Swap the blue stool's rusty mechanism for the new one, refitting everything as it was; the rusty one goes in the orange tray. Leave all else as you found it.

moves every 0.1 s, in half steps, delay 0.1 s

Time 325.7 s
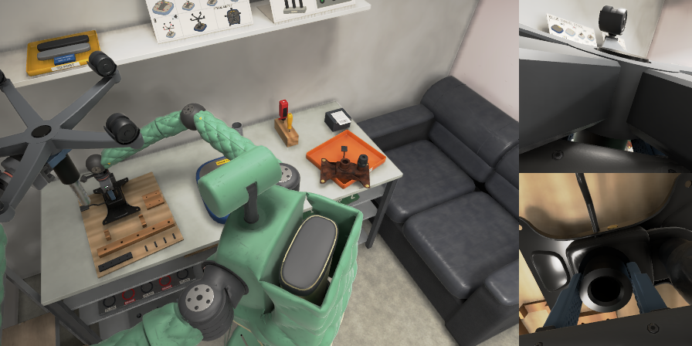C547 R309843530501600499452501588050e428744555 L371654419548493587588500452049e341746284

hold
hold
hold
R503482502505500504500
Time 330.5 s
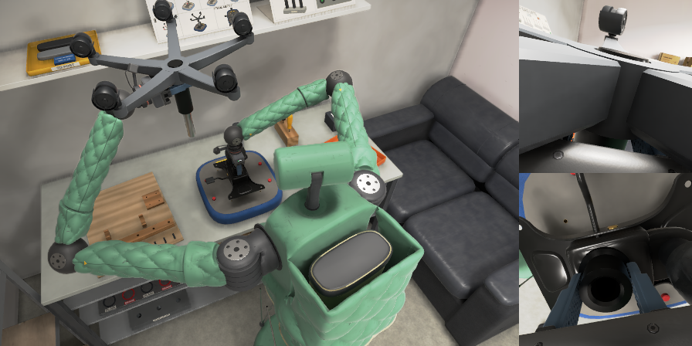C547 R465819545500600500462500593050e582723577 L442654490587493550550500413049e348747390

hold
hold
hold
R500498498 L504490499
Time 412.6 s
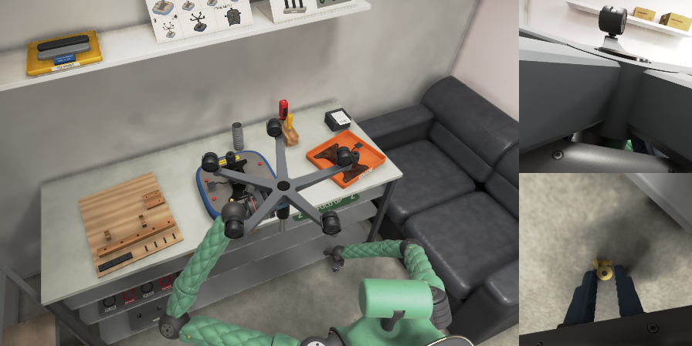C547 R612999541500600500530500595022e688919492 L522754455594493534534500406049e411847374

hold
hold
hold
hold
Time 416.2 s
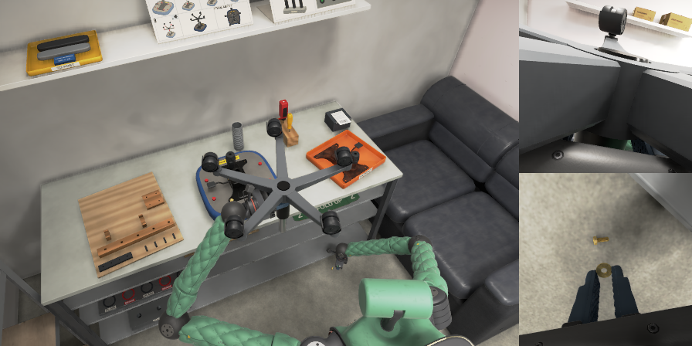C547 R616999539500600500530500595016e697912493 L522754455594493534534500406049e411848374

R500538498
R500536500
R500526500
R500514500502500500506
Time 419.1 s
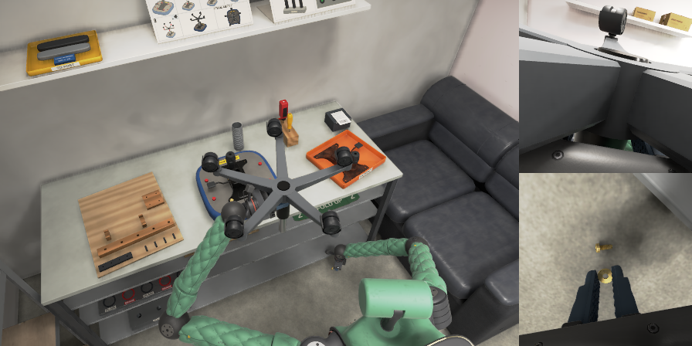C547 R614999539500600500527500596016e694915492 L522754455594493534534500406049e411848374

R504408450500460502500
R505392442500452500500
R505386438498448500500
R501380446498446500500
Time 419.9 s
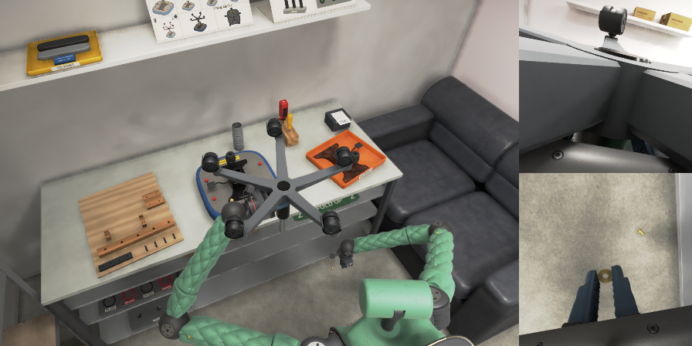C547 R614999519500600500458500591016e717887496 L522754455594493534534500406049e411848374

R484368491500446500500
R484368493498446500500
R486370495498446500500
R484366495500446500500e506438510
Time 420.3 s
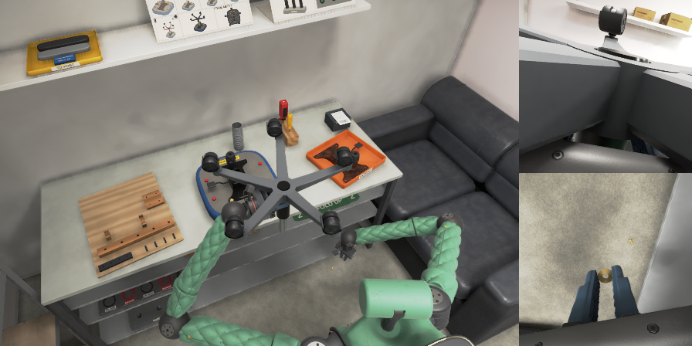C547 R611981518499600500426499568016e722872498 L522754455594493534534500406049e411848374

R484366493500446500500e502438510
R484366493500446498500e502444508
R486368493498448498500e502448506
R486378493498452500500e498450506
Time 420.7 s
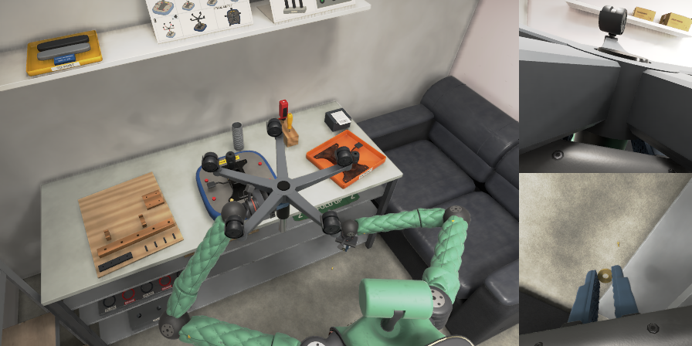C547 R607953516500600501406500533016e726859498 L522754455594493534534500406049e411848374

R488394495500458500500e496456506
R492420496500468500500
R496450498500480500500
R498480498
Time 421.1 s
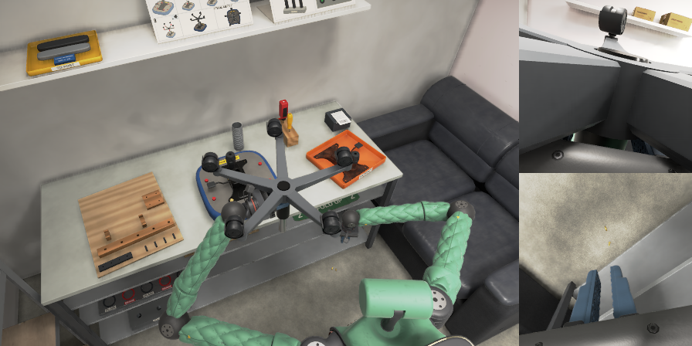C547 R605935515500600500400500507014e727849498 L522754455594493534534500406049e411848374

hold
hold
R500518498500502500500
R498542496500504500500
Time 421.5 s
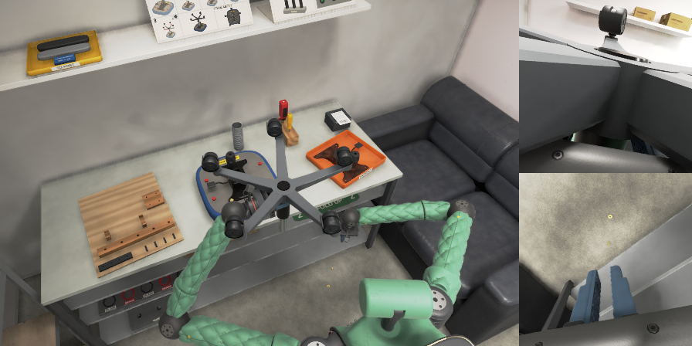C547 R605932515500600500400500504014e727848499 L522754455594493534534500406049e411848374

R496574496500508500500
R496600496500512500503
R494618494500514500500e469556514
R494626492500514502504e463556514
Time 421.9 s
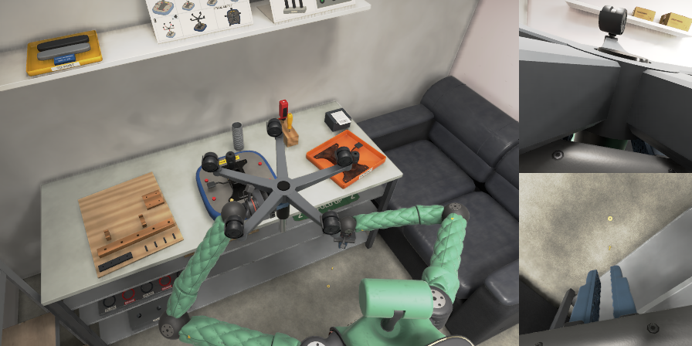C547 R603951514500600500401500511015e723855500 L522754455594493534534500406049e411848374

R492630492502514502500
R492634494502514500500
R492634494500514500500
R494634494500516502500e456572504
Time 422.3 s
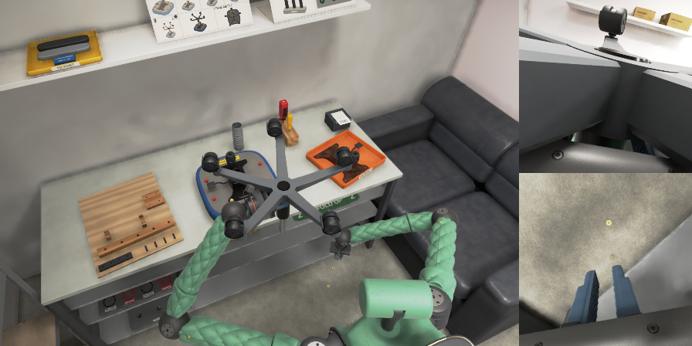C547 R602980513500600500402500521018e716868502 L522754455594493534534500406049e411848374

R494628494502516502500e452570502
R492628494502514500503e450574500
R492632492500514500500e448582495
R492634492500514500504e447582491
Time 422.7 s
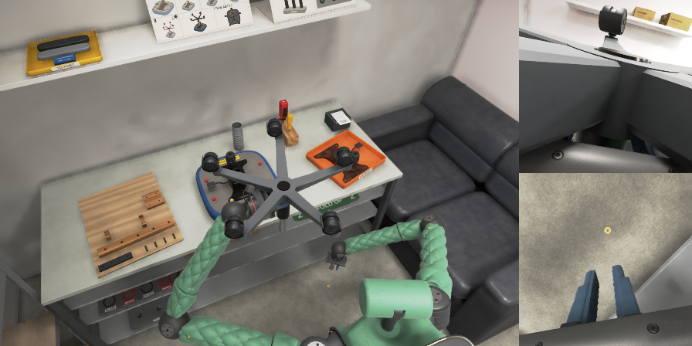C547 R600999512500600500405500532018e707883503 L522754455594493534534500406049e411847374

R492628494502514502500e445582487
R492630494502514502500e441582485
R494622494500514500500
R494608496500512500500
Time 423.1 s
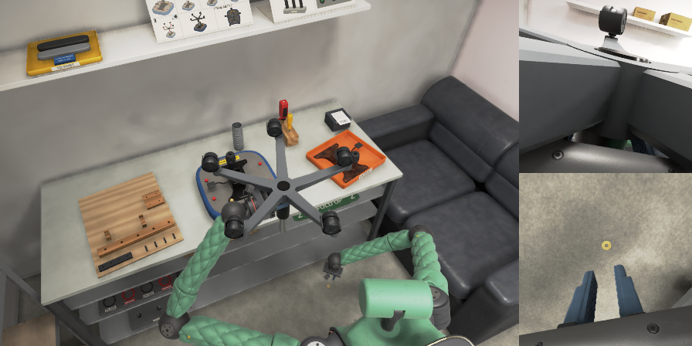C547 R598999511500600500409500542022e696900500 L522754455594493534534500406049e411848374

R496580498502510502500
R498552498502506502500
R498522500
hold
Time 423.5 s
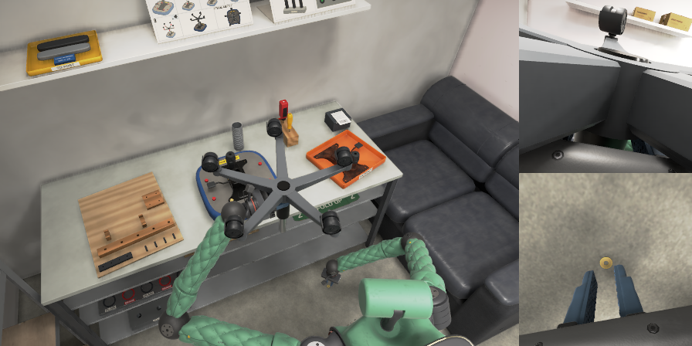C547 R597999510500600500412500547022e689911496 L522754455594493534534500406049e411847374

hold
hold
R502510500
R504524500
R504532500
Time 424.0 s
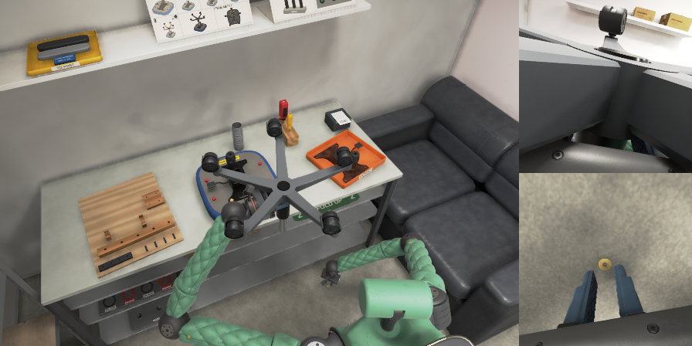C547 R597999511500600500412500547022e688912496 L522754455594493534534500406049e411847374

R502534502
R498526500
R500518498
hold
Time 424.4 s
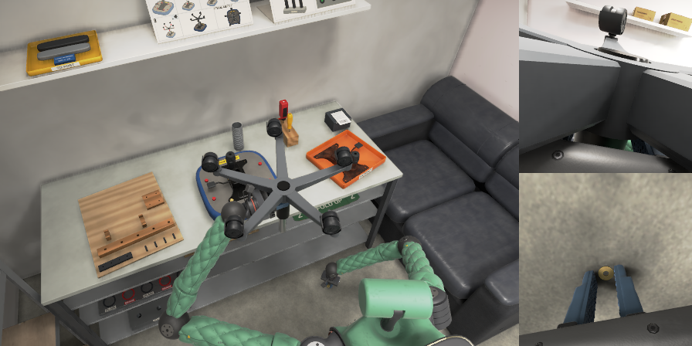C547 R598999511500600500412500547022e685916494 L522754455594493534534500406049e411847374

R500500500
hold
R500498500500500500493
hold
hold
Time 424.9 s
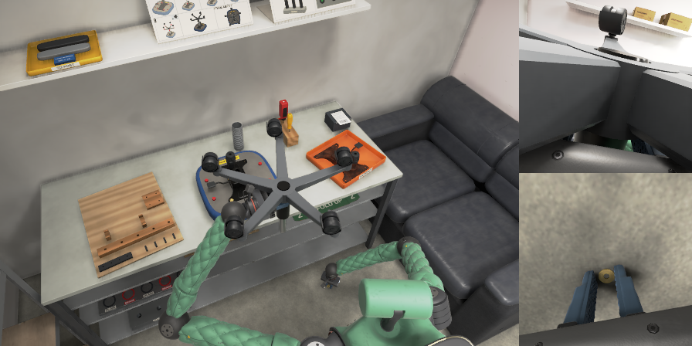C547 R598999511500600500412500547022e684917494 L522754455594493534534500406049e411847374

hold
R500498500500500500497
hold
R500498500500500500496
R500498500500500500508
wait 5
R502490508
R507480520
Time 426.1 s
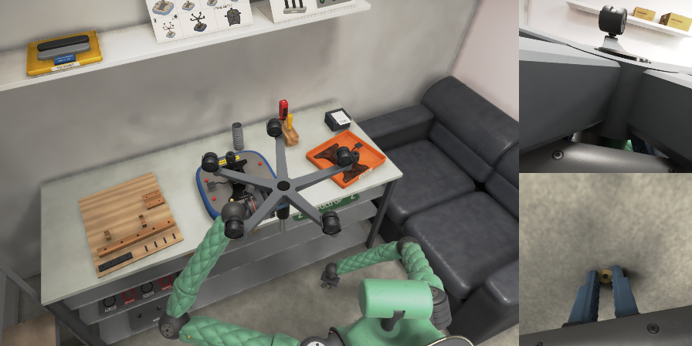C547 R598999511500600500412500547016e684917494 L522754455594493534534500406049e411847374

R509472530
R514474537
R518482549
R523486563
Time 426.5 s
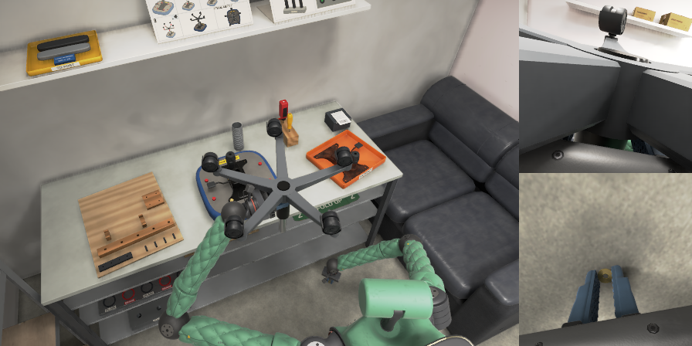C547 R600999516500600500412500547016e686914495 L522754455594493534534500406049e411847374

R523490569
R525492571
R525492571
R523490567
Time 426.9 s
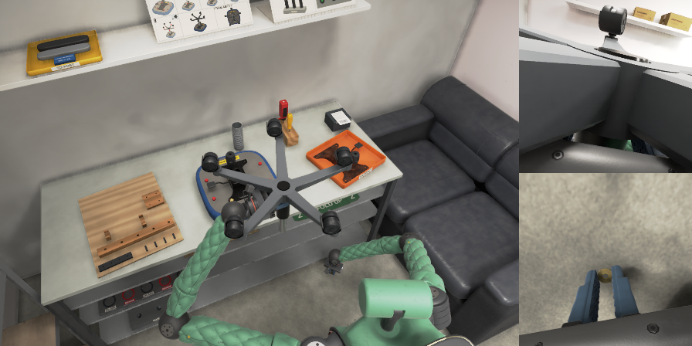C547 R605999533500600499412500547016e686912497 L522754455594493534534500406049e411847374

R517492553
R512494535
R507496518
hold
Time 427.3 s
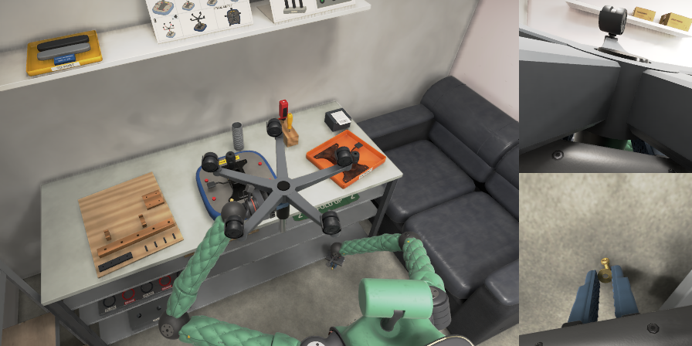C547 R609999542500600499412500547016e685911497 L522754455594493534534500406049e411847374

hold
hold
R498506498
R498516500
R500518500
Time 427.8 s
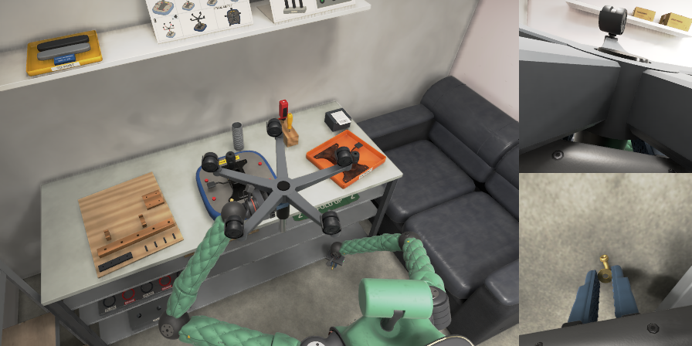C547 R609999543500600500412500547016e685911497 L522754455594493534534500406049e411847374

R502514500
R500510498
R500506498
R500502500
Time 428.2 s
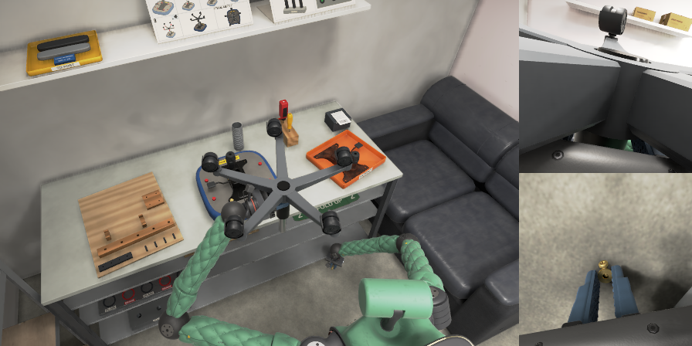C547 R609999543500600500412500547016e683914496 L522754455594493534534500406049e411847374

R500502500
R500504500
R500506500
hold
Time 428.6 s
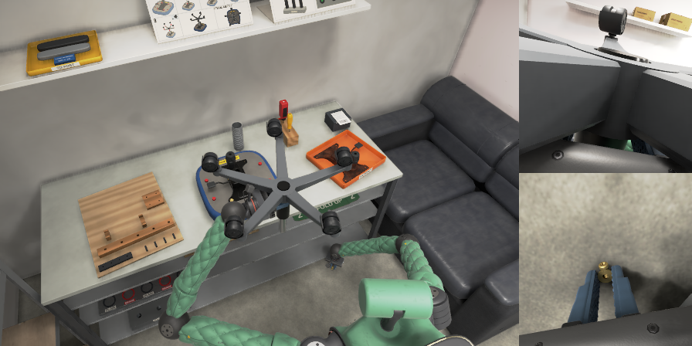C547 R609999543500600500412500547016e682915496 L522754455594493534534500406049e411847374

hold
hold
hold
hold
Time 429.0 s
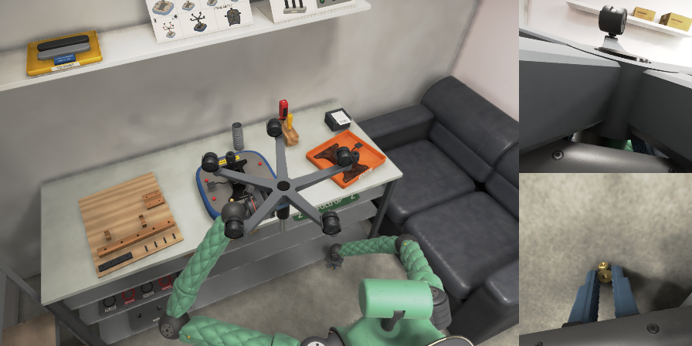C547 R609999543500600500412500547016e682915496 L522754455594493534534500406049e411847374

hold
hold
R502504496
R502506496
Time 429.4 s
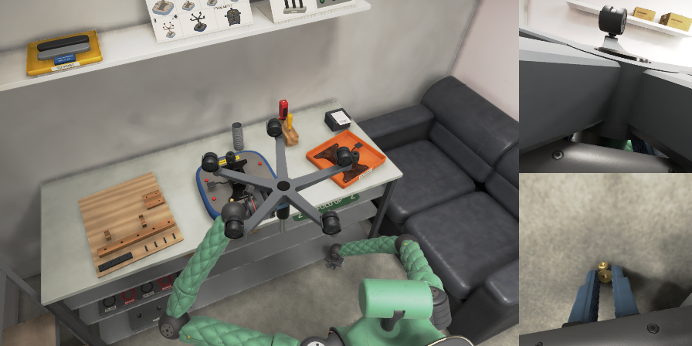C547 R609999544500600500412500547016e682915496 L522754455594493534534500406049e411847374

hold
hold
hold
R502498498
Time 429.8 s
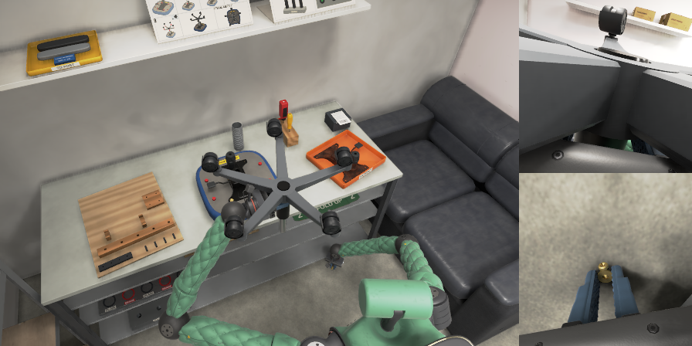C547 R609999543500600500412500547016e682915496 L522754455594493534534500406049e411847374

R502488500e494498502
R502476502e500490506
R500466502e506486506
R502462502e510486506
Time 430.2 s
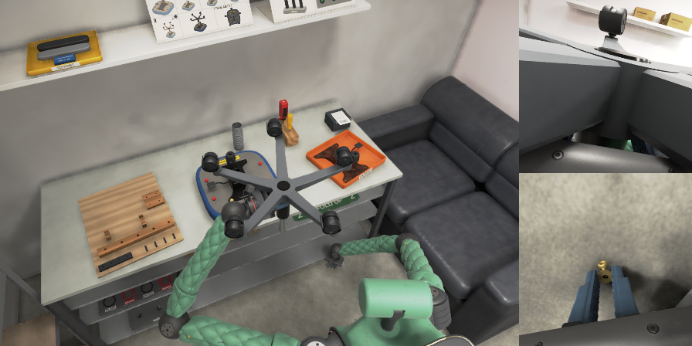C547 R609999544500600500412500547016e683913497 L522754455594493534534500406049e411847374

R500464502e508486506
R500476500e500494502
hold
hold
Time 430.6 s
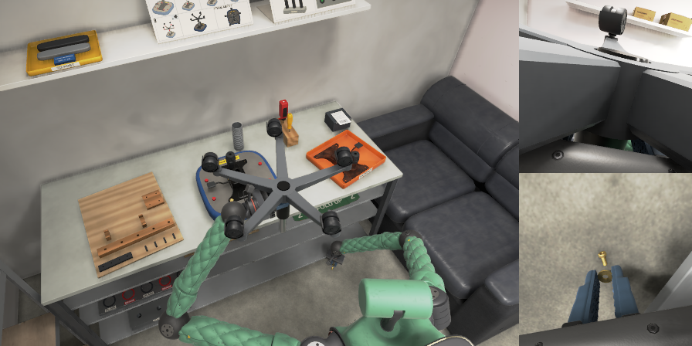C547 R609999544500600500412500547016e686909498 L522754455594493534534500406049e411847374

hold
R502484490
R505470480500498502500
R508450466500494502500
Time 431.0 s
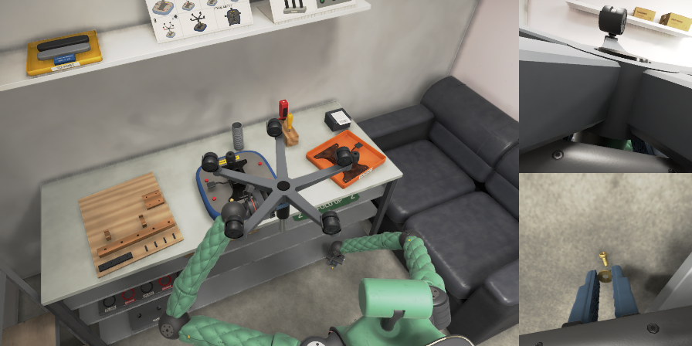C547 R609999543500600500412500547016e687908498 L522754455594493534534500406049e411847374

R510434451500492500500
R509422445500490500500
R509414439500488500500
R507406444498488500500
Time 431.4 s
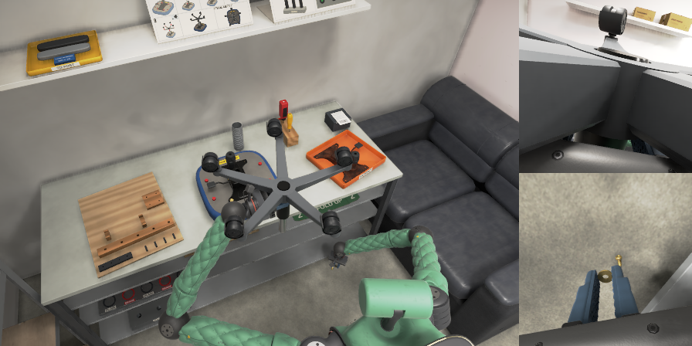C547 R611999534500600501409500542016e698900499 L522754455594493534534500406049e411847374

R506402450498490500500
R502400460498490500500e538448504
R500396464500488500500e532446506
R497394472500488500500
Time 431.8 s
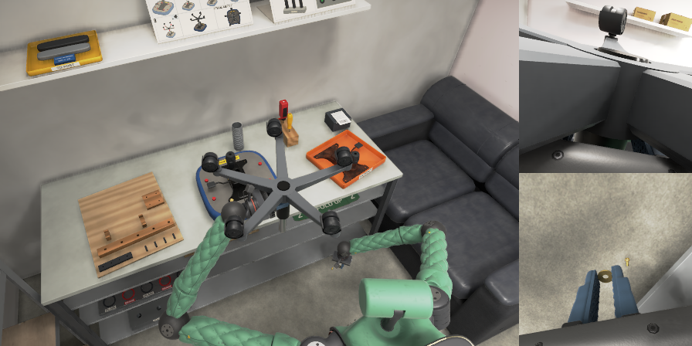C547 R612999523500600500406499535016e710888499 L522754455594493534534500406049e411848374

R495394480498488500500
R491392486498488500500
R492390492500490500500
R492392492500490500500e512452505
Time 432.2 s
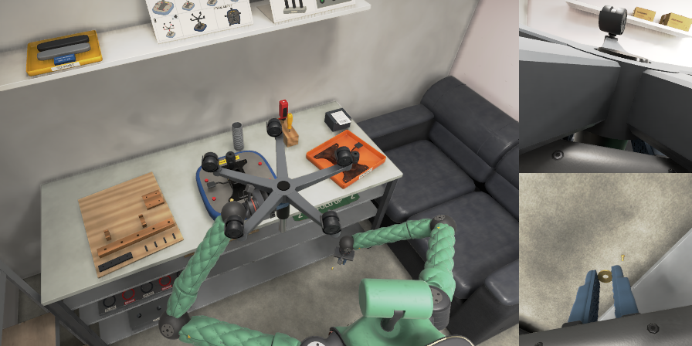C547 R611998518499600500403499526016e718877499 L522754455594493534534500406049e411848374

R492392492498490500500
R490392494498488498500
R490390494500488500500
R490392492500490500500
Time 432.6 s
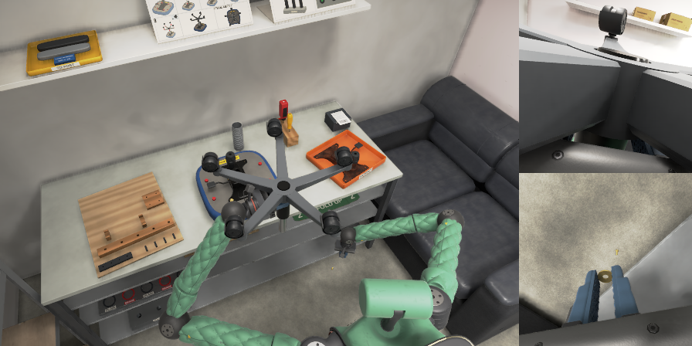C547 R609975517500600500402500518016e722866499 L522754455594493534534500406049e411848374

R492394494500490500500e504456504
R492390494500488500500e502454504
R492392492500488500500e500456504
R492402492500490500500
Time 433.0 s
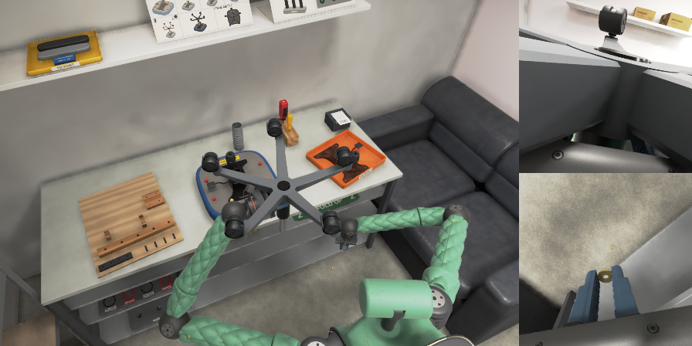C547 R607952516499600501401499510016e726856499 L522754455594493534534500406049e411848374

R494416494500492500500
R496436496498494500500
R498456498
R498478498500498500500
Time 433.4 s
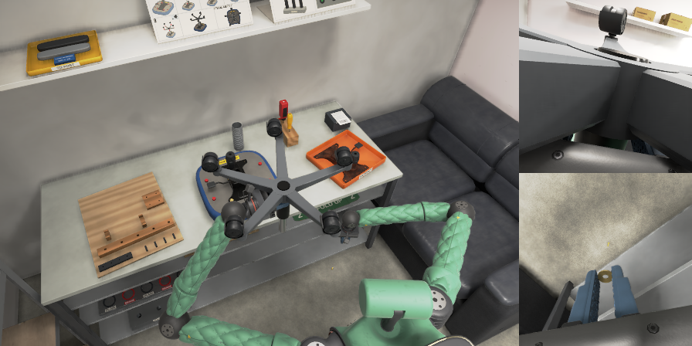C547 R605934515500600500400499504016e727849498 L522754455594493534534500406049e411848374

hold
hold
hold
hold
R502494500e492498504 L504484498e502498510
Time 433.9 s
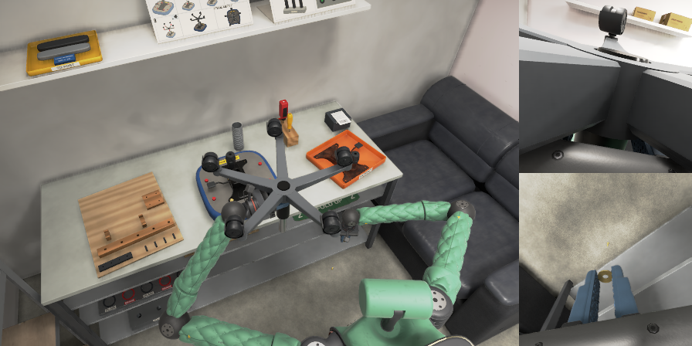C547 R605932515500600500400500503016e727848498 L522754455594493534534500406049e411848374

R502488500e492492504 L504480498e502492510
R502480498e492484504 L504472498e502484510
R502474498e492482504 L502466496e502480510
R500466500e492474504 L502456498e503470512
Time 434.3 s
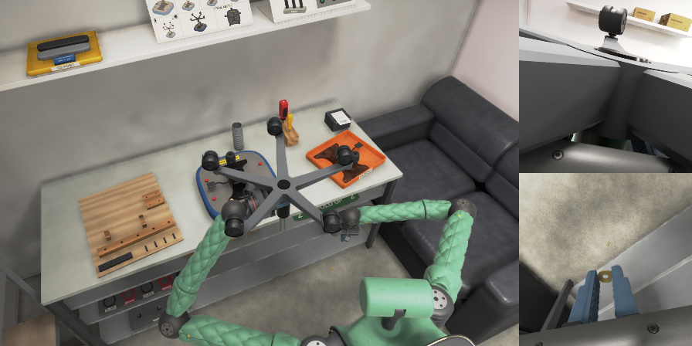C547 R605929515500600500400500503016e727846498 L523751455594493534534500406049e411846374

R500464498e490470506 L504454498e502468510
R502458498e492468504 L504448498e505464514
R502450498e494462504 L504442498e505458514
R502448498e492458504 L504438496e505454514
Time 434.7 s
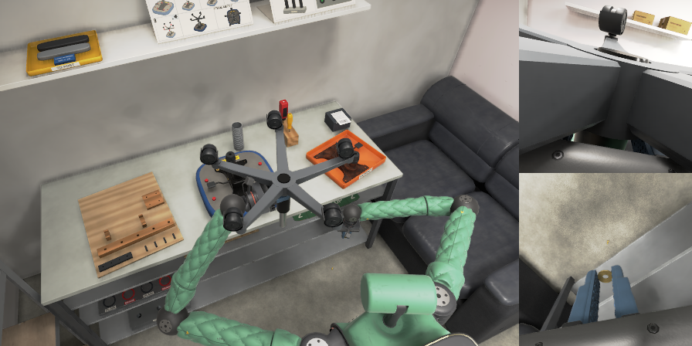C547 R605921515500600500400500503016e727839498 L522743455594493534534500406049e411838374

R500448500e492458504 L504438496e503454512
R502452500e492458506 L502442498e504456510
R502452498e492460504 L502444498e502458510
R502456498e492462504 L504446498e502458510
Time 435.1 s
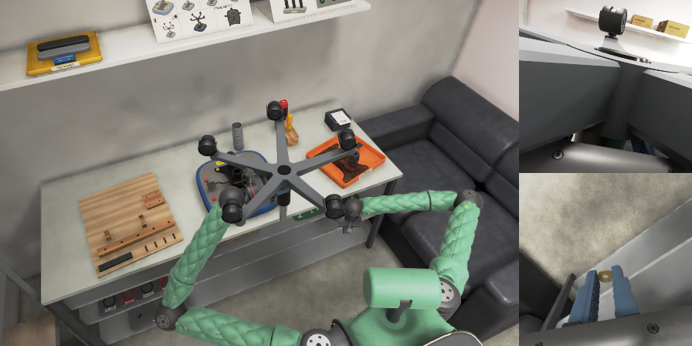C547 R605910515500600500400500503016e727829498 L522733455594493534534500406049e411828375

R500454498e490460506 L504442498e504454510
R500450500e490456506 L504442498e502456510
R502452498e490458506 L504444496e505458512
R502456498e492462504 L504448498e503460512
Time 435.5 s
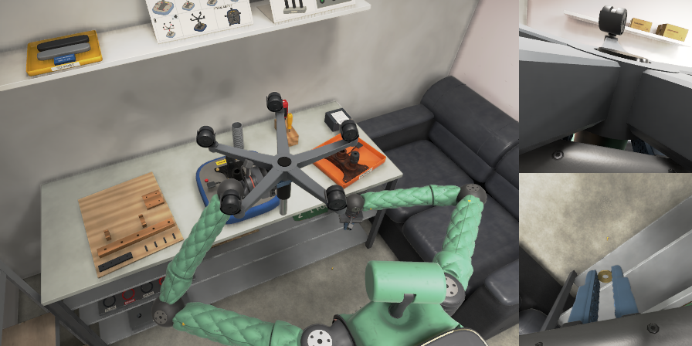C547 R605901515500600500400500503016e727819498 L522723455594493534534500406049e411819375

R502462498e492468504 L504452498e503466512
R502458500e490466504 L504448498e503464512
R502452500e490460506 L504442498e504456510
R502450498e490458506 L504442496e504454510
